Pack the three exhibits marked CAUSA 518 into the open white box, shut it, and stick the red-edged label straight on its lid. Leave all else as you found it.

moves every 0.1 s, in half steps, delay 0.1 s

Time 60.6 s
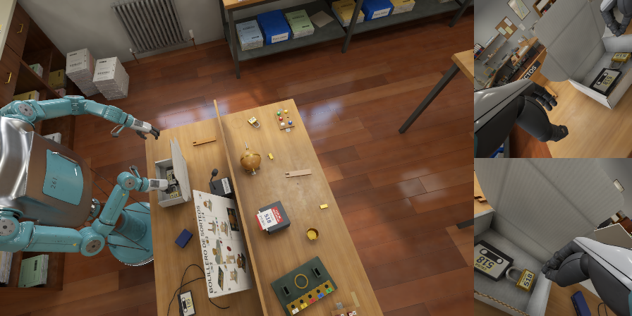C563 R387796360500600500600500510000t514545623i524548624m504550624e327761294 L359785431500600500400500498045t515483624i521423625m504423625e269747460

R503500488500504500500t500480503i500516504m499518503
R504502478500508500500t501468502i502535502m499535502
R505502468500510500500t501462500i500537500m500535499
R506502458500514500500t500472498i498525498m501524498e501500472
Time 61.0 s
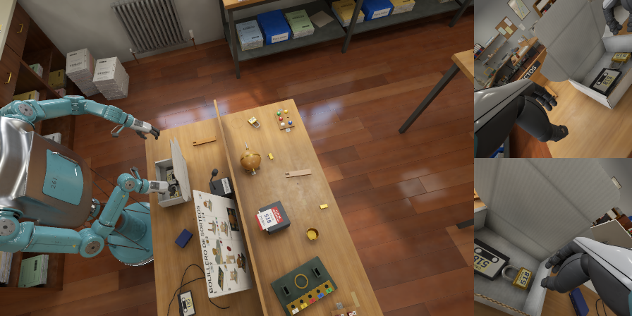C563 R387796357500600500600500506035t515522626i523572629m503574628e327761293 L359785431500600500400500498045t515483624i521423625m504423625e269747460

R509504451500518500500i498514497m501513498e503498466
R512504445500520500500t500494499
R514504441500520500500
R516506439500520500500
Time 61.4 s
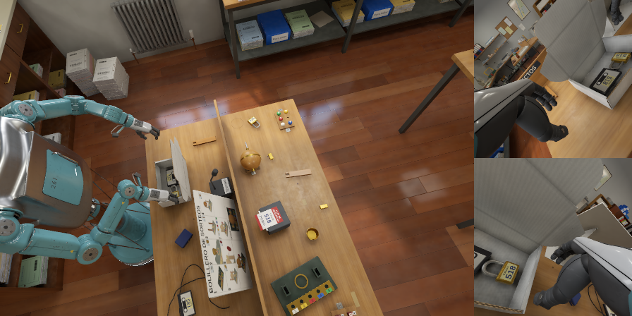C563 R390797346500600500600500492076t515501624i522592626m504592625e326761287 L359785431500600500400500498045t515483624i521423625m504423625e269747460

R518508442500520500500
R520508444500522500500
R519510448500522500500
R521510450498522500500
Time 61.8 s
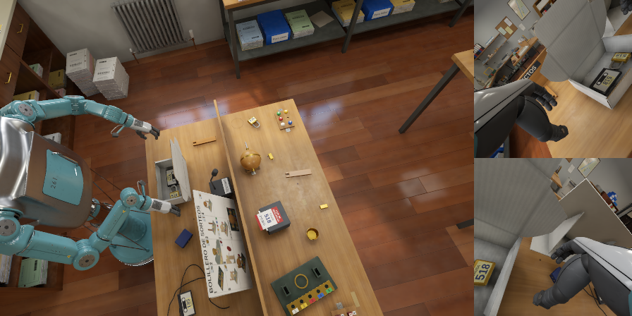C563 R393799333500600501597500477077t515501624i522593625m504593625e325762282 L359785431500600500400500498045t515483624i521423625m504423625e269747460

R525510448498522500500
R528512447500522500500
R528514447500522500500e508494485
R528512447500520500500
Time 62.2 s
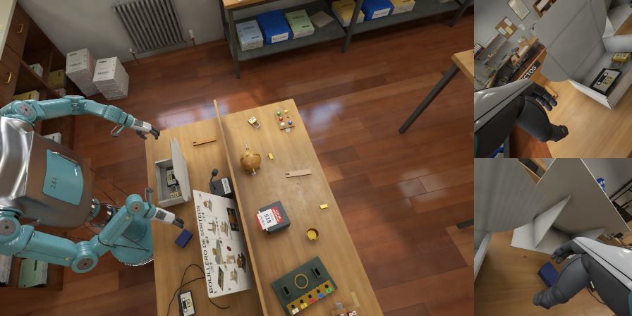C563 R399801322500600500592500461077t515501624i522593625m504593625e325761279 L359785431500600500400500498045t515483624i521423625m504423625e269747460

R527510449500520500500
R523510454500518500500
R518510464500516498500
R515508471498512498500
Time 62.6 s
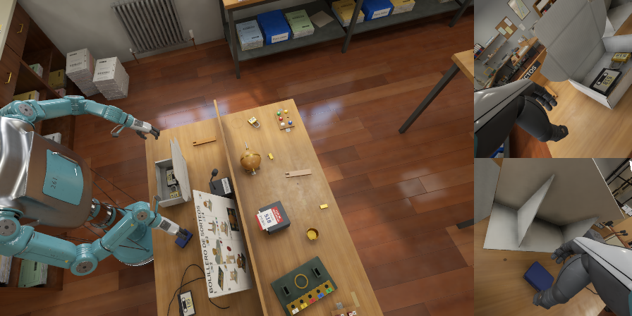C563 R404804312500600501586501449077t515501624i522593625m504593625e326760277 L359785431500600500400500498045t515483624i521423625m504423625e269747460

R510506479498508500500
R505502488500504500500
hold
R500500500
